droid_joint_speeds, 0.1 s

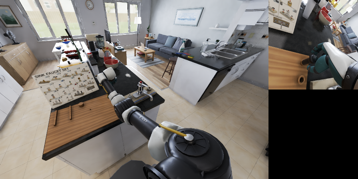R joints 59 7 45 -12 -70 26, 698 -354 116, 0 0 -100, 87 -50 0, 52, tips 15 13 124, 24 80 125, 6 81 125, -10 40 66, -21 39 59. Torso joints 419. Base. Head -42 38. Camera 60 -62 624, 58 -52 -63, -67 -74 0

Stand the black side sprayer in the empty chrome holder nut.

[-0.03, 0.00, -0.03, -0.01, 0.06, 0.02, 0.46, 0.000, 0.000, 0.000, 0.000, 0.000, 0.000, 0.000, 0.000, 0.000, 0.000, 0.000, 0.000, 0.000, 0.000, 0.000, 0.000, 0.000, 0.000, 0.00, 0.00, 0.00]
